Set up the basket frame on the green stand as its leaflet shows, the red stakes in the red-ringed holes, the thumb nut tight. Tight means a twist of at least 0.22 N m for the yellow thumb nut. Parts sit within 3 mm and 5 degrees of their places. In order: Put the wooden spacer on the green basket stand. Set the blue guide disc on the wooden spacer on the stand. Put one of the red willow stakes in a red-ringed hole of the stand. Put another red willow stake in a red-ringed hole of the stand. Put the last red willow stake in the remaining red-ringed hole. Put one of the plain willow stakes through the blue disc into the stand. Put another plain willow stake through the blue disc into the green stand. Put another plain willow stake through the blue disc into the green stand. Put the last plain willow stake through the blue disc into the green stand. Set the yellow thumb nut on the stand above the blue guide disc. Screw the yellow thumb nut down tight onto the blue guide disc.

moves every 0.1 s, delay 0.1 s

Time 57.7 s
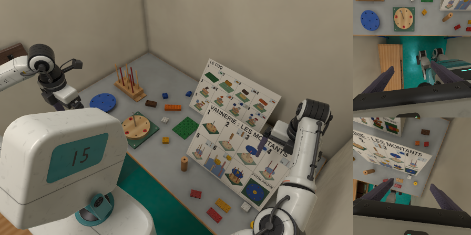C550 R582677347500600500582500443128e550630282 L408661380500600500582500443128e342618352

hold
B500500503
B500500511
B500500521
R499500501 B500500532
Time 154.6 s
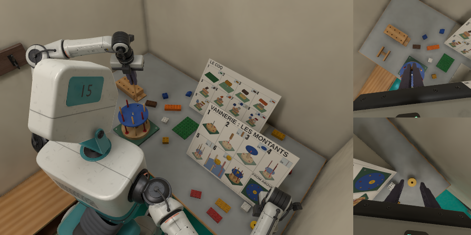C550 R576748318500600500486500401056e527687261 L447685458501596527600500496007e372631432

L500517500
L501515500
L500518500
L500525500e498505504
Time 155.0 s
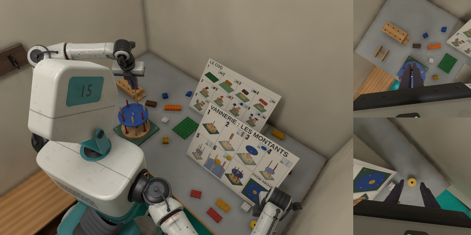C550 R576748318500600500486500401056e527687261 L447694458501596527600500496007e372633435

L500536500e499507506
L500544500
L500538499
L500528499
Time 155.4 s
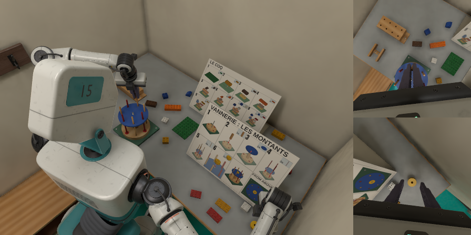C550 R576748318500600500486500401056e527687261 L447710458501596526600500496007e372637438

L500520500
L500517500
L500515500
L500513500
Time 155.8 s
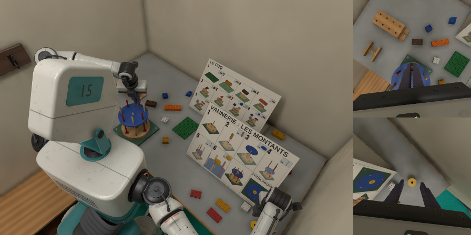C550 R576748318500600500486500401056e527687261 L447719458501596526600500496007e372640441

L500507500
hold
L500500500
hold
L500500500500500500518
hold
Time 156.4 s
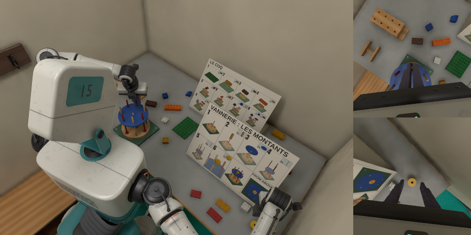C550 R576748318500600500486500401056e527687261 L447721458501596527600500496007e373642442

hold
hold
R500500500500499500500 L500499500
R500502500500495500500 L500493500
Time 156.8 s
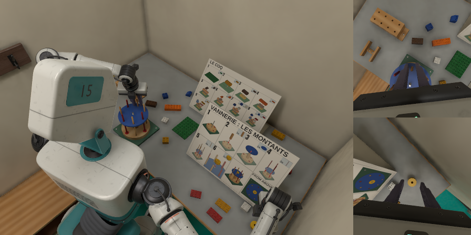C550 R576748318500600500486500401056e527687261 L447721458501596527600500496025e373642442

R500505500500491500500 L500484500e498492494
R500508500500491500500 L500469500
R500511500500493500500 L498457500500499500500
R501514500 L490456502498497500500
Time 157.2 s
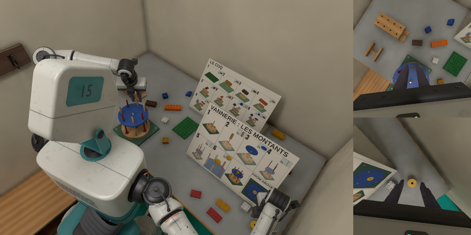C550 R576750318500600500497500400056e527687261 L447711458501596527600500496025e372639439

R500515499500499500469 L479462505496494500500
R500509500 L463473509493489500500e472498494
L449484511491485500500e462504496
L442494512491483499500e456511498
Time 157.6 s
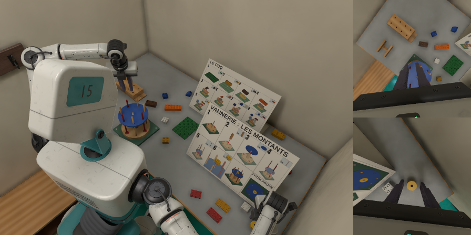C550 R576755318500600500499500400056e527687261 L435697460499598519600499509025e364636436

L440500513491484499500e455516497
L440503513491486499500e456519495
L441504513492487499500e459521494
L446502513495490499500e464520493
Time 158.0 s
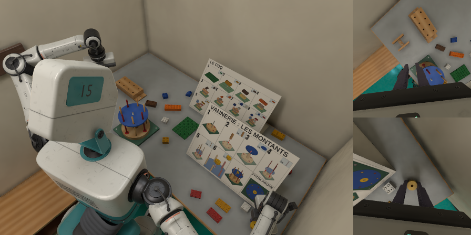C550 R576755318500600500499500400032e527687261 L412696465499600506596499529025e344643435

L452500512497493499500e471517492
L465499509498496500500
L479499506499498501500
L491499503
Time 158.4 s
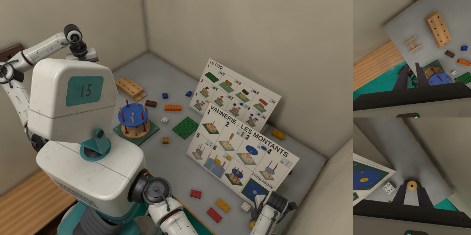C550 R576755318500600500499500400032e527687261 L391696471501600500592499540025e330651432

hold
hold
hold
R500492500
R500484500
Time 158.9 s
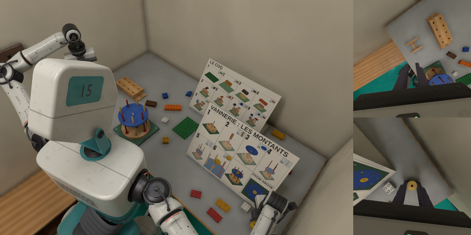C550 R576755318500600500499500400032e527687261 L390696471500600500592500540025e330651431

R499477501e502501501
R498474505e504502503
R492481519e510500507
R484490533e516499513
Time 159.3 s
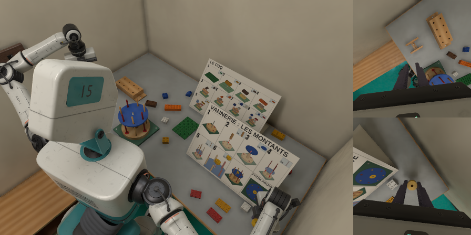C550 R576747318500600500499500400032e528687261 L390696471500600500592500540025e330651431

R476493545e522500519
R469491552e526499524
R464490554e528498529
R462488553e529498534
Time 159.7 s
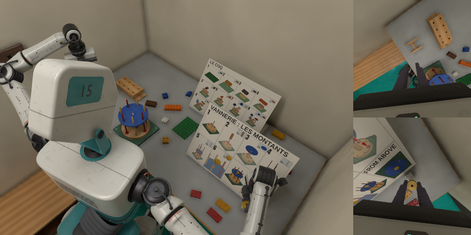C550 R566742337500600499499499400032e537687269 L390696471500600500592500540025e330651431

R460487551e529498540
R459487549
R458485548
R456484547500501501500
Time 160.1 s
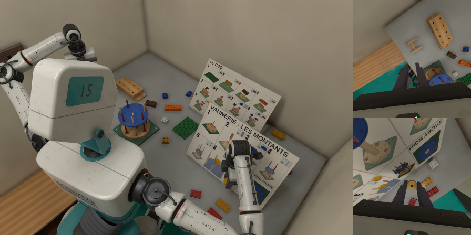C550 R549736359501600500499500400032e550685286 L390696471500600500592500540025e330651431

R455484546
R455483544
R454482543
R453482542e499484567
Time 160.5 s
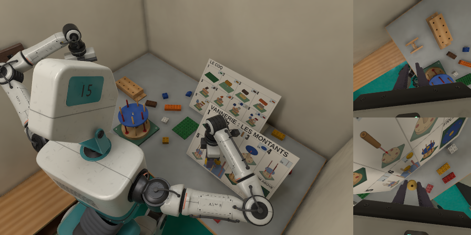C550 R530729380500600499499499400032e559682314 L390696471500600500592500540025e330651431

R452482541e492480565
R451481541e485473561
R451481540e479471557
R450480538e473467551
